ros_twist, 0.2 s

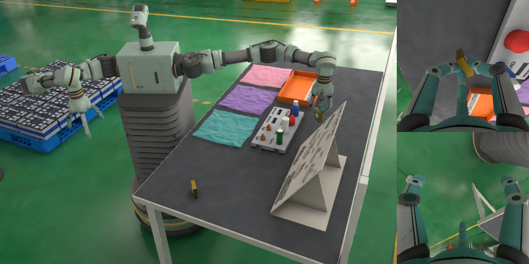R 407 -196 166, 0 0 -100, 0 100 0, 142, tips 0 -82 147, 71 41 147, -71 41 147. L 140 811 94, 0 0 -100, 34 -94 0, 9, tips 0 18 147, 6 -7 144, -7 -7 143. Base. Camera 1561 570 990, -79 -19 -58, -17 98 -9

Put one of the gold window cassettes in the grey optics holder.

right_twist: {linear: {x: 0.000, y: 0.000, z: 0.000}, angular: {x: 0.00, y: 0.00, z: 0.00}}
right_gripper: {position: 0.142}
right_thumb: {thumb_x: 0.000, thumb_y: 0.000, thumb_z: 0.000}
right_index: {index_x: 0.000, index_y: 0.000, index_z: 0.000}
right_middle: {middle_x: 0.000, middle_y: 0.000, middle_z: 0.000}
left_twist: {linear: {x: -0.130, y: -0.022, z: 0.025}, angular: {x: -0.10, y: -0.01, z: -0.17}}
left_gripper: {position: 0.000}
left_thumb: {thumb_x: 0.000, thumb_y: 0.000, thumb_z: 0.000}
left_index: {index_x: 0.000, index_y: 0.000, index_z: 0.000}
left_middle: {middle_x: 0.000, middle_y: 0.000, middle_z: 0.000}
cmd_vel: {linear: {x: 0.000, y: 0.000}, angular: {z: 0.00}}
